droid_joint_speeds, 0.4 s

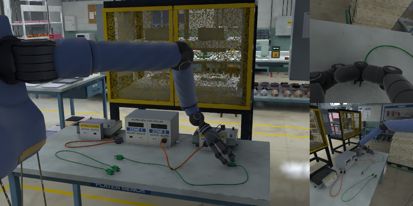R joints 90 41 -140 64 -83 -11 -55, 714 -796 28, -31 -70 -64, -95 21 23, 0, tips 0 -18 169, 15 -25 126, -15 28 178. Torso joints 823. Base. Camera -834 -929 700, 92 30 -24, 31 -95 -3

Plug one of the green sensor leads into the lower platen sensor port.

[-0.03, -0.01, 0.00, -0.02, 0.02, 0.00, 0.00, 1.00, 0.000, 0.001, -0.003, 0.000, 0.000, 0.000, 0.000, 0.000, 0.000, 0.000, 0.000, 0.000, 0.000]
